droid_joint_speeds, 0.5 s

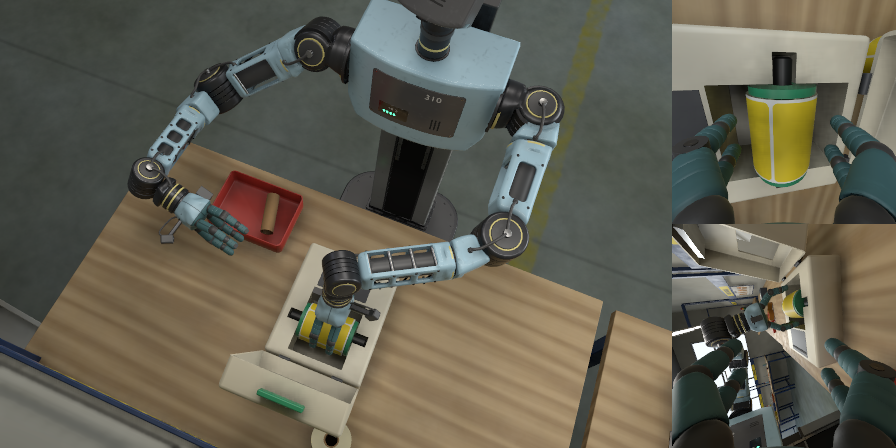R joints 26 53 -11 86 -57 84 -68, 501 -248 211, 13 94 -32, -13 -30 -94, 85, tips 18 -51 131, 19 50 131, -19 50 131, -19 -51 131. L joints 81 8 -84 68 -109 86 60, 564 -3 111, 18 -1 -98, 98 1 18, 97, tips 18 56 131, 19 -57 131, -19 -57 131, -19 55 131. Torso joints 677. Base. Camera 864 110 1315, -39 -15 -91, -38 92 2

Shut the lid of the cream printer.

[0.00, 0.00, 0.00, 0.00, 0.00, 0.00, 0.00, 0.24, 0.000, 0.000, 0.000, 0.000, 0.000, 0.000, 0.000, 0.000, 0.000, 0.000, 0.000, 0.000, 0.30, 0.20, 0.09, 0.34, -0.17, -0.06, -0.05, 0.07, 0.000, 0.006, 0.000, 0.000, -0.010, 0.000, 0.000, -0.008, 0.000, 0.000, 0.008, 0.000, 0.000, 0.000, 0.000, 0.000]
